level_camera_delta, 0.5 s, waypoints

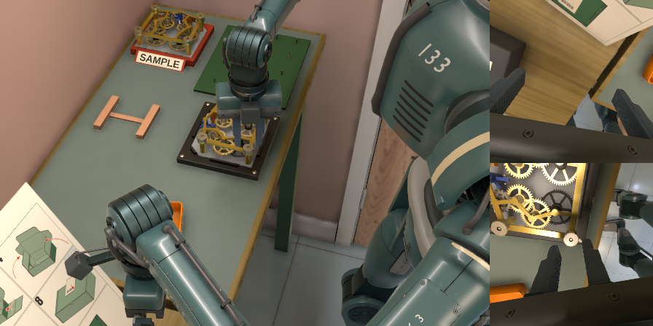R 19 851 852, 2 100 1, 100 -2 8, 28. L -113 803 464, 0 100 0, 3 0 100, 110. Base. Camera 940, 1 73 68, 100 -1 0

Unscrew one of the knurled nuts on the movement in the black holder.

R500524504500500500500 B500500500
